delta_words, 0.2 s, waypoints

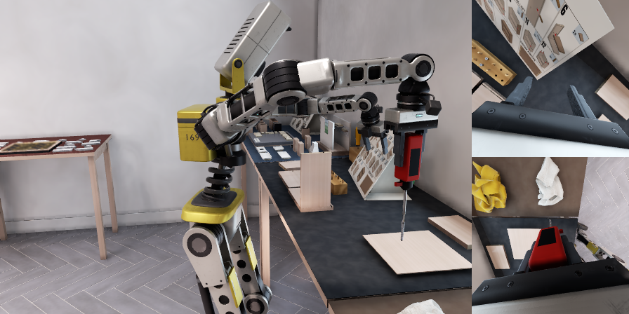R 390 264 935, 0 100 0, -94 0 -33, 42. L 545 408 1614, 29 94 20, 57 0 -82, 70. Base. Camera 1432, -1 25 97, 100 3 0

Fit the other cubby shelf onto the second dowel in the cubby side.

R up 2 tipaway 0 close 10 L near 1 tipaway 0 B515498365
